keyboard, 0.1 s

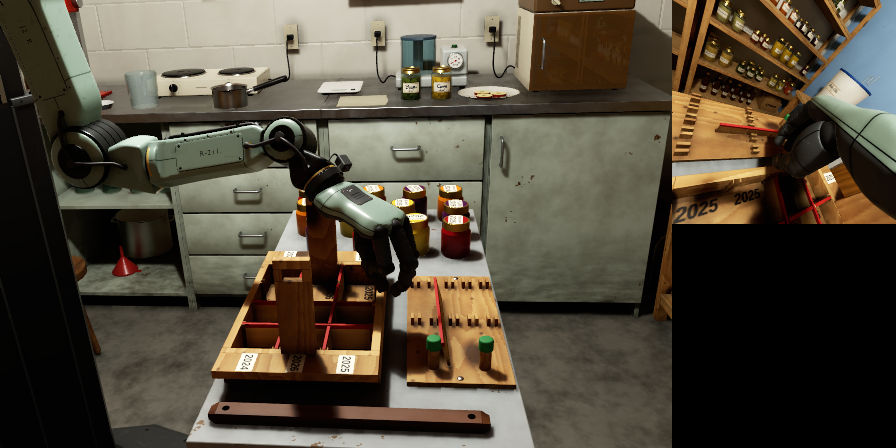R 61 444 838, 17 97 -15, 74 -23 -63, 13, tips 19 40 149, 31 72 150, 8 73 150, -13 48 80. Base. Camera 531, -2 38 92, 100 5 0

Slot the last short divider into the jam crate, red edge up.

> d7 s1 q4 x1
